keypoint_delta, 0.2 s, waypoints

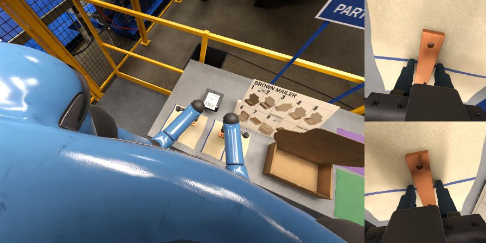R 293 851 259, 24 96 -10, 41 0 91, 40. L 32 851 376, -21 97 9, -40 0 -92, 40. Base. Camera 868, 0 92 40, 100 0 0

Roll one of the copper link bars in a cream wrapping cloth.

R500494500500501500500501500 L501494500500501500500501500 B500500500
